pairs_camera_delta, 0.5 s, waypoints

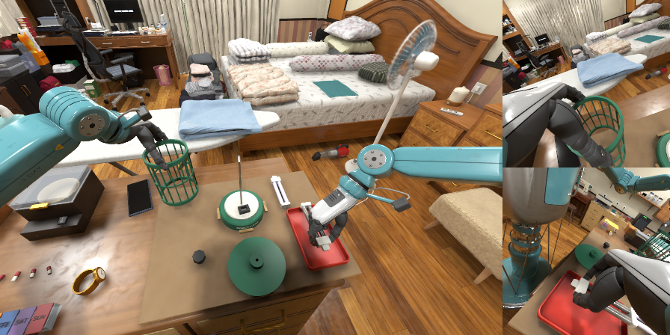R 176 179 503, 2 88 48, -98 12 -16, 16, tips 15 25 124, 15 67 125, 7 45 63. L -232 -42 541, 37 60 71, 33 63 -70, 96, tips 15 16 121, 21 -109 122, 4 -107 125. Base. Head -17 42. Camera 535, 0 -75 -67

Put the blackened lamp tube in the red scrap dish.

R: position x=+10 y=+4 z=-2 rotation rx=-5.4 ry=+1.2 rz=-1.0 grip=-15 thumb thumb_x=+4 thumb_y=+36 thumb_z=-15 index index_x=+6 index_y=-36 index_z=-17 middle middle_x=+0 middle_y=-1 middle_z=+1 | L: position x=+0 y=+0 z=+0 rotation rx=-0.1 ry=-0.4 rz=-0.6 grip=-2 thumb thumb_x=-2 thumb_y=-11 thumb_z=+2 index index_x=-2 index_y=+16 index_z=+4 middle middle_x=+1 middle_y=+8 middle_z=+1 | base forward=+0 left=+0 turn_left=+0.0 | head pan=+0.1 tilt=+0.0
